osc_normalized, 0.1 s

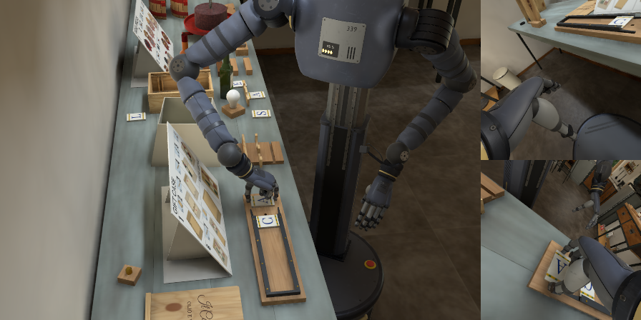R 296 -154 814, 0 0 -100, -49 87 1, 48, tips 14 4 124, 15 88 125, 6 45 63, -10 43 56, -22 42 51. L 187 150 772, 4 -31 -95, -99 -11 -1, 96, tips 15 12 123, 21 -106 124, 4 -106 125, -12 -107 122, -28 -104 102. Base. Camera 1510 298 1960, -73 -32 -61, -40 92 0

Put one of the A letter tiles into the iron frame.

[0.000, 0.000, 0.004, 0.000, 0.000, 0.000, -0.02, 0.000, -0.023, 0.000, 0.000, 0.021, 0.000, 0.000, 0.000, 0.000, 0.000, 0.000, 0.000, 0.000, 0.000, 0.000, 0.000, 0.000, 0.000, 0.000, 0.000, 0.000, -1.00, 0.000, 0.000, 0.000, 0.000, 0.000, 0.000, 0.000, 0.000, 0.000, 0.000, 0.000, 0.000, 0.000, 0.000, 0.000, 0.000, 0.000, 0.000]
